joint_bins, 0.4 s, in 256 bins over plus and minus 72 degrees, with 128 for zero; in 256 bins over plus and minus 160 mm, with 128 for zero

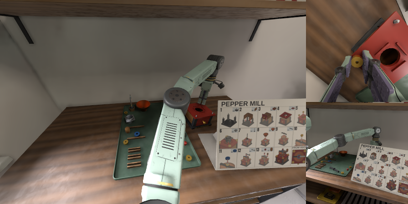R joints 5 107 88 40 80 104 74, 832 -292 116, 0 0 -100, -87 50 0, 23. Torso joints 606. Base. Camera 244 5 494, 82 5 -57, 6 -100 0

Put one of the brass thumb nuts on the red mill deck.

128 127 125 128 130 129 214 38 128 128 128 128
